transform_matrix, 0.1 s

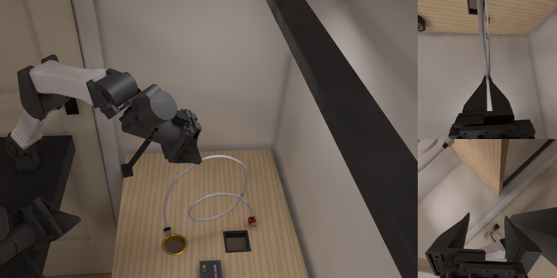R 236 22 130, 48 83 -27, -72 20 -66, 75. L 549 48 308, 81 18 -55, -21 98 0, 5. Camera 512 -607 919, 7 76 -64, 100 -8 3
right matrix: 0.500 -0.720 0.482 0.236 -0.516 0.200 0.833 0.022 -0.696 -0.665 -0.271 0.130; gripper: 0.075
left matrix: -0.541 -0.210 0.814 0.549 -0.115 0.978 0.175 0.048 -0.833 0.001 -0.553 0.308; gripper: 0.005

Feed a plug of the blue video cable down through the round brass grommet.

right matrix: 0.499 -0.720 0.483 0.236 -0.516 0.200 0.833 0.021 -0.696 -0.665 -0.271 0.130
left matrix: -0.540 -0.210 0.815 0.549 -0.116 0.978 0.175 0.048 -0.834 0.000 -0.553 0.308; gripper: 0.000
